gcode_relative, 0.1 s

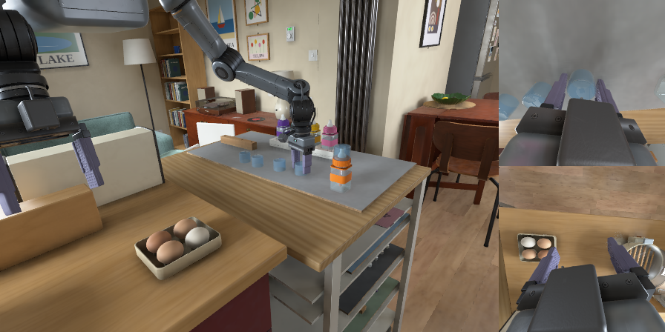R 385 -342 279, 33 -9 -94, -2 -100 9, 94. L 421 414 31, 0 0 -100, 85 -53 0, 55. Base. Camera 805 -491 436, -52 77 -37, 84 53 -7

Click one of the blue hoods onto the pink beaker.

T2 G91 G1 X0.0 Y0.0 Z0.0 A0.0 B0.0 C0.0 S38.6
